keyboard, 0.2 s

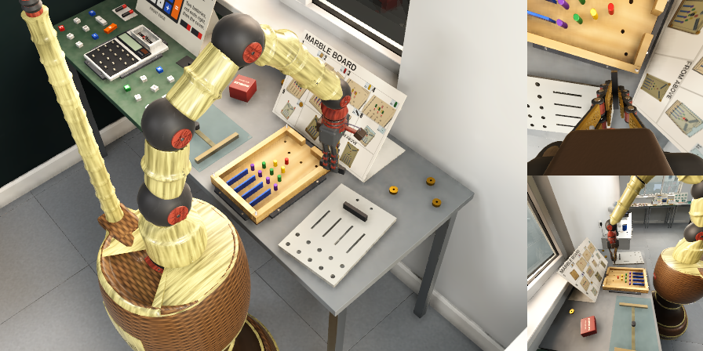R 130 1401 1198, 1 100 0, 50 0 86, 11. Camera 1499, -4 77 64, 100 5 0

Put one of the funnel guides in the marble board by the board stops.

> a34 w35 q4 x11
